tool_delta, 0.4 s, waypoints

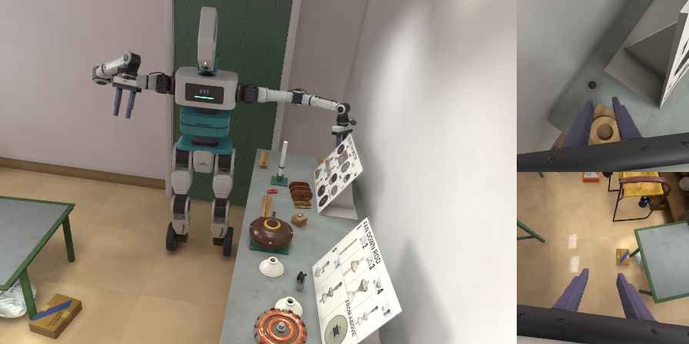R -563 703 1700, -11 91 -39, -94 3 35, 56. L 582 914 1974, 13 97 -18, -78 -1 -63, 37. Base. Camera 1024, 5 48 87, 99 -11 0

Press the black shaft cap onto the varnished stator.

R500500500500500500500 L508474527501502498500 B500500500
